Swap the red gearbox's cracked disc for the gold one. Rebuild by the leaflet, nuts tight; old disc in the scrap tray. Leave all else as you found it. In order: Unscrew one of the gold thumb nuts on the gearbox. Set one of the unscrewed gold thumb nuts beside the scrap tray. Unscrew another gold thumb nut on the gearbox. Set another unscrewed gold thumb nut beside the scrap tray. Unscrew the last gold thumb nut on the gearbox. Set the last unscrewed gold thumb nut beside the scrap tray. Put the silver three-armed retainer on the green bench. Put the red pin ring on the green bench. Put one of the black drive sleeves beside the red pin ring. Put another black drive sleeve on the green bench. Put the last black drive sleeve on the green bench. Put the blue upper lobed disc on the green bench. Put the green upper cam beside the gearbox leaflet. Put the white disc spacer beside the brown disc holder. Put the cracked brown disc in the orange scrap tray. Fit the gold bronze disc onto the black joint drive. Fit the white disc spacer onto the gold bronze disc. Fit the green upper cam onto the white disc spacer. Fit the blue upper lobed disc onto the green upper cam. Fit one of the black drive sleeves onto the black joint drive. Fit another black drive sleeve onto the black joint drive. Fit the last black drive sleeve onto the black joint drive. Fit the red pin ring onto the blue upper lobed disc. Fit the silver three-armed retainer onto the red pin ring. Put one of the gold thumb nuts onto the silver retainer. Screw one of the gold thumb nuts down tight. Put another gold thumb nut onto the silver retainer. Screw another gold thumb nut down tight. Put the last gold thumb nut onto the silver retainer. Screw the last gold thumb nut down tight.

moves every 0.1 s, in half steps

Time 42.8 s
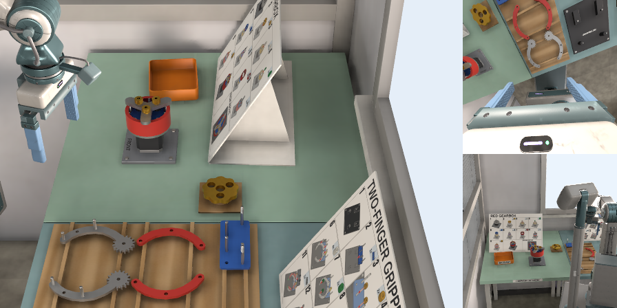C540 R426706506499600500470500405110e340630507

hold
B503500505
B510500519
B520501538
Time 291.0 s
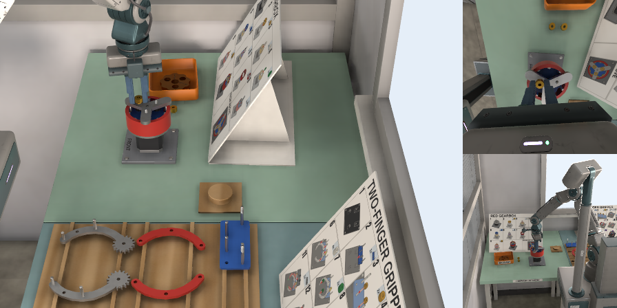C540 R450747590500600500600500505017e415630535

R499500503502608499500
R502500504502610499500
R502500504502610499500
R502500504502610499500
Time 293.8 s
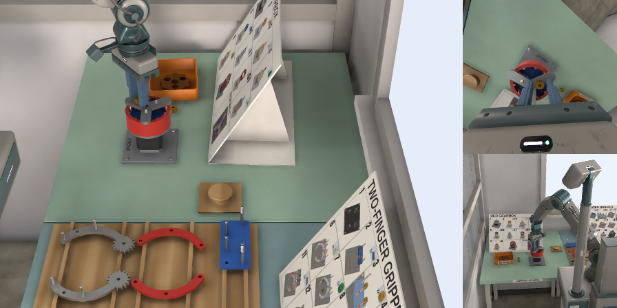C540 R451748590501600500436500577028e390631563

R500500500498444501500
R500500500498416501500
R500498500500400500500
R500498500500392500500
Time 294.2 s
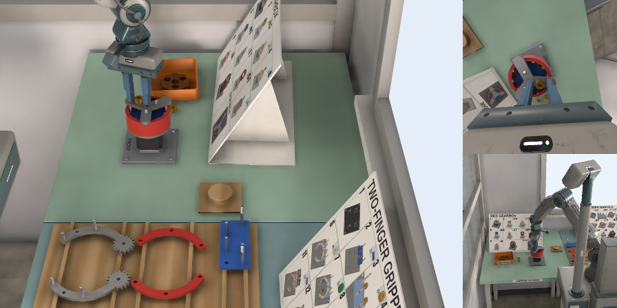C540 R451748591500600500403500524028e393630559

R499498498500390500500
R500500500500392500500
R500500500500392500500
R500500500499390498500
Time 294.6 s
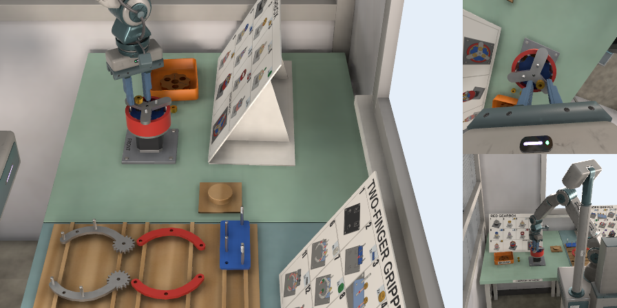C540 R451748591500600500416500446028e398628553

R500498500499390498500
R500498500500390500500
R502500499498392501500
R502500499498392501500
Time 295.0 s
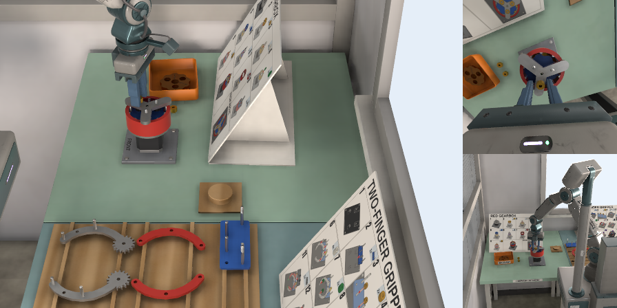C540 R451748591500600499482500402028e403628548

R499500498500390500500
R499500498500390500500
R500500500500390500500
R500500500498392501500
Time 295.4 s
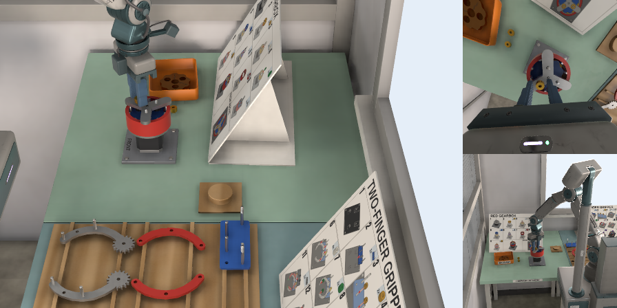C540 R451748591500600500560500420028e408628542

R500500500497392499500
R500498500500390500500
R500500500500390500500
R499500498500392500500
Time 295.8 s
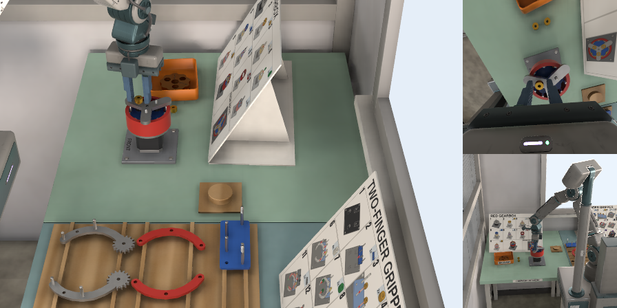C540 R451748591500600500599500488028e414629537

R497500499498392501500
R500500500498390501500
R502500499500390500500
R500500500500390500500
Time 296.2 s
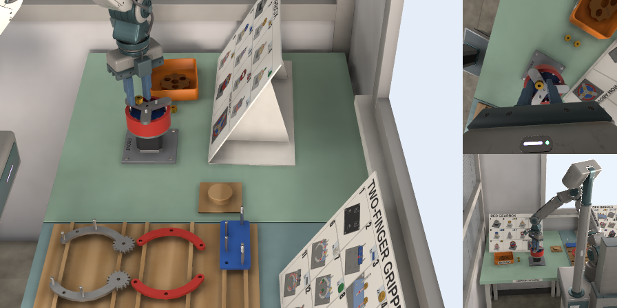C540 R451747591500600500577500564028e419631531

R500500500500390500500
R500500500500392500500
R500500500500392500500e533520468
R499500498500390500500
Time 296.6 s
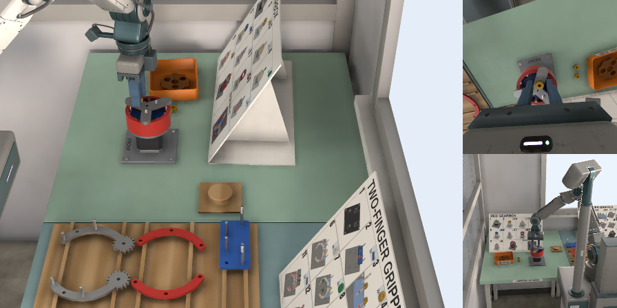C540 R450747591500600500506500600028e426635525

R500500500500390500500
R500500500500392500500
R500500500500392500500
R500500500500396500500
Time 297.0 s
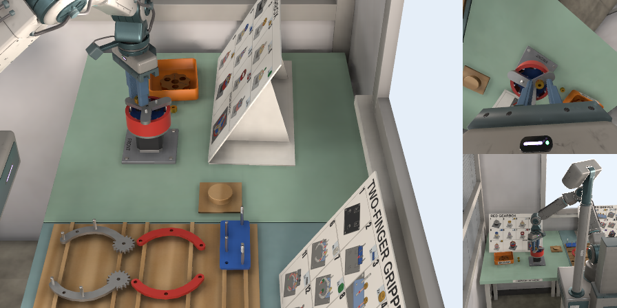C540 R451747591500600500432500573028e432640519

R500500500500404500500
R500500500500428500500
R499500498500466500500
hold
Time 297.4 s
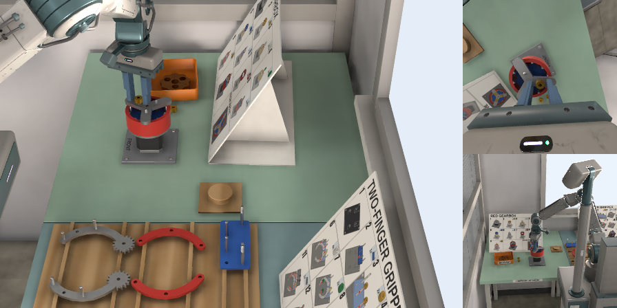C540 R451747591500600500408500539028e436644516

hold
R500500500
R500500500500500500482
hold
hold
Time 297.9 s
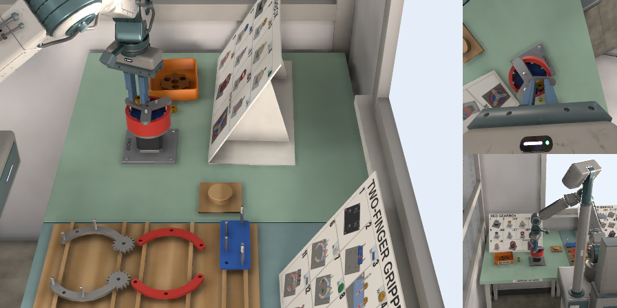C540 R450747591500600500408500539017e436644516

R500500500
R500500500500520500500
R500500500500554500500
R500500500500584500500
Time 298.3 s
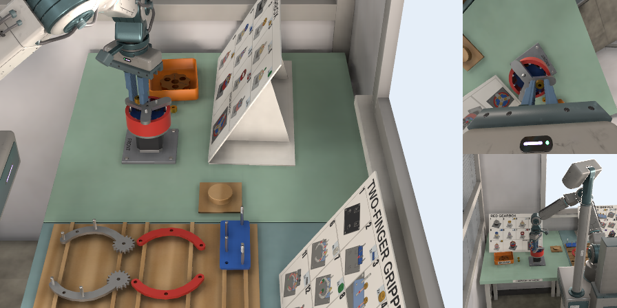C540 R450747591500600500417500555017e435643517

R500500500500600500500
R500500500500608500500
R500500500500610500500
R500500500500610500500
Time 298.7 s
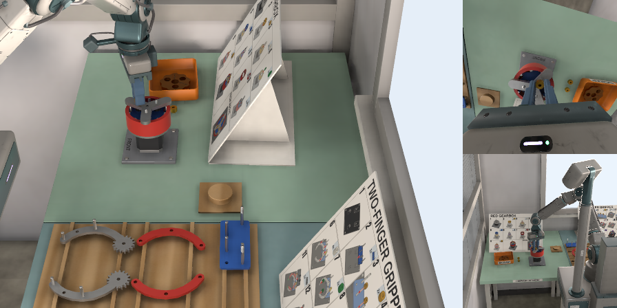C540 R451747591500600500479500598017e428637523

R500500500502610499500
R500500500502610499500
R500500500500608500500
R500500500500608500500
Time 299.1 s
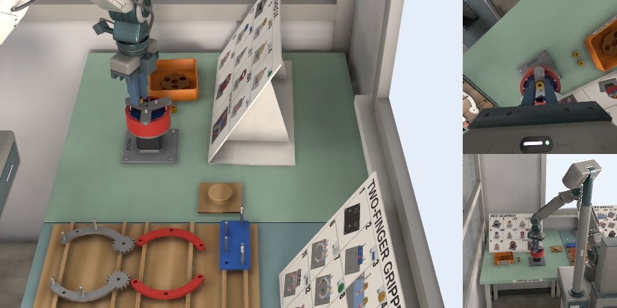C540 R450747591500600500557500582017e422633529

R501500502500610500500
R501500502500610500500
R501500502502608499500
R501500502502608499500
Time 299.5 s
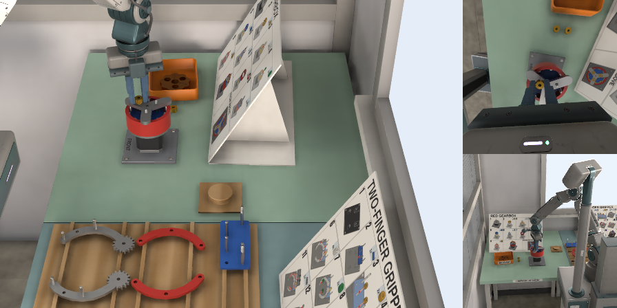C540 R450747590500600500599500515017e416630534

R501500502502610499500
R501500502500610500500
R501500502500610500500
R501500502502610499500
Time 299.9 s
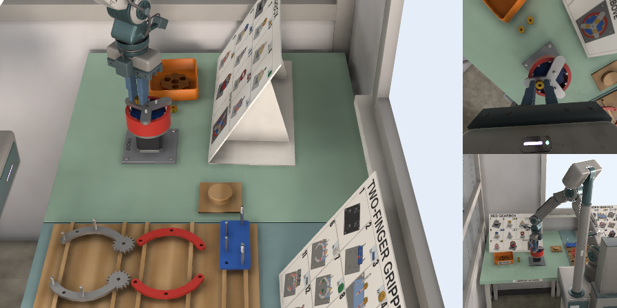C540 R450748590500600500579500438017e411628540

R501500502502608499500
R501500502502608499500
R501500502500610500500
R501500502502610499500
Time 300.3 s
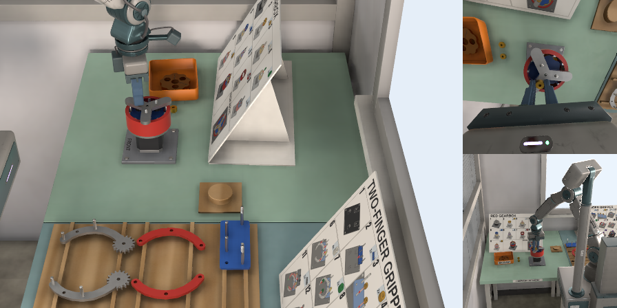C540 R450748590500600499509499400017e405628546

R501500502502610499500
R501500502502610499500
R500500500502608499500
R500500500502608499500
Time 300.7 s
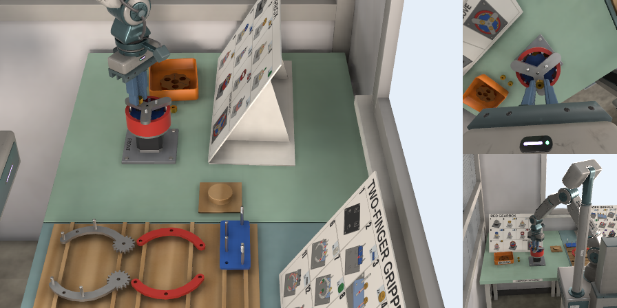C540 R450748590500600499434500425017e400628551

R500500500503610501500
R500500500503610501500
R500500500500610500500
R500502500500608500500
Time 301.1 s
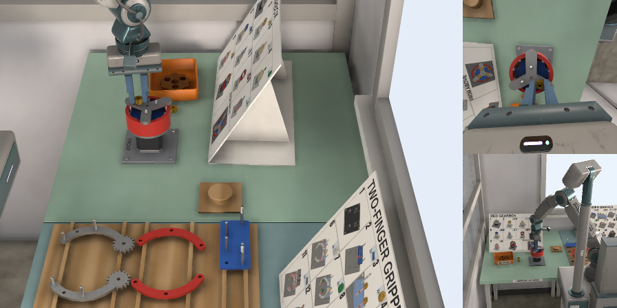C540 R450748591500600500400500497017e395629557

R500502500500608500500
R500502500500604500500
R500502500500596500500
R500502500500570500500
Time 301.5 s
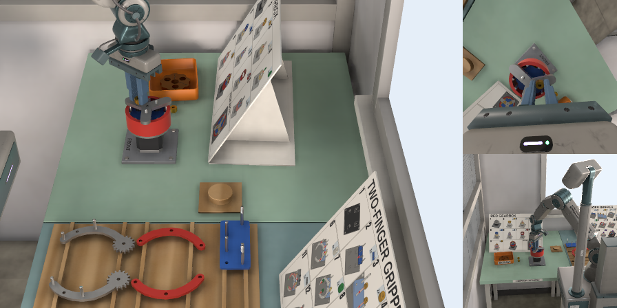C540 R451748590500600500426500567017e390630562

R500502500500534500500
hold
hold
R500502500500500500511
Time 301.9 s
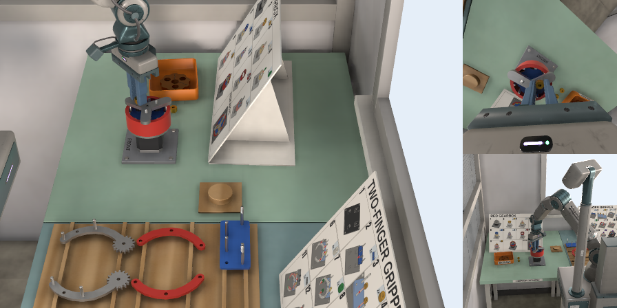C540 R451748590500600500437500578017e389631563

hold
hold
R499498498
R499498498500492500500
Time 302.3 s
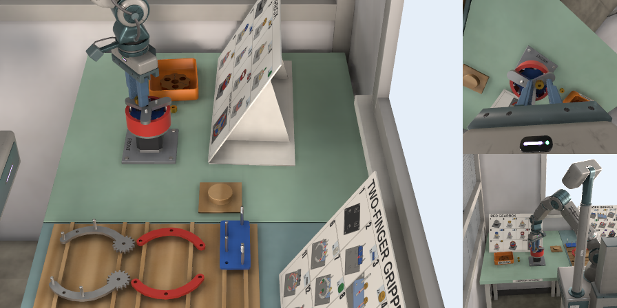C540 R450748590500600500438500578028e389631564

R500500500500462500500
R500500500500430500500
R500500500500406500500
R499500498500394500500
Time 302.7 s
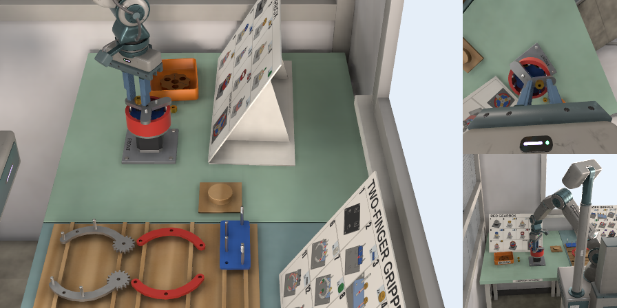C540 R450748591500600500410500543028e392630560

R500500500499392498500
R500498500499392498500
R500498500500390500500
R502500499498390501500
